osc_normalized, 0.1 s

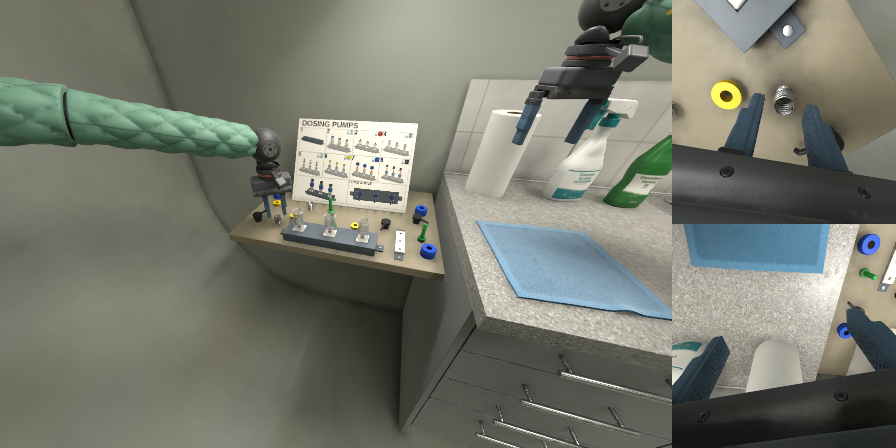R 599 -486 302, 0 0 -100, 0 100 0, 110. L 768 133 43, 0 0 -100, -27 96 0, 37. Camera 148 -10 427, 81 -6 -58, -8 -100 0

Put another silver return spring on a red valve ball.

[0.003, 0.002, -0.001, 0.000, 0.000, 0.000, -1.00, 0.001, 0.002, -0.026, 0.000, 0.000, 0.000, 0.33]
